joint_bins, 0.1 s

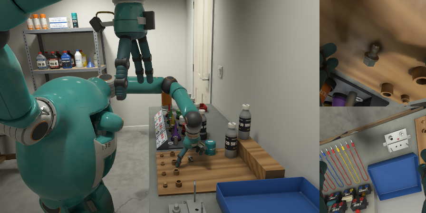R joints -14 147 44 71 -40 109 110, 388 -327 493, 0 0 -100, 0 100 0, 126, tips 0 -75 146, 12 74 147, -12 74 147. L joints 89 45 -88 92 -96 91 -65, 458 185 33, -8 32 -94, -66 -73 -19, 122, tips 0 82 138, 12 -58 147, -12 -58 147. Torso joints 477. Base. Camera 534 -736 572, -22 93 -29, 98 22 -4

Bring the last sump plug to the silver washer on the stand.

128 128 128 128 128 128 128 255 128 128 128 128 128 128 128 128 128 128 128 128 127 128 128 128 214 128 125 129 128 128 128 128 128 128 128 128 128 128
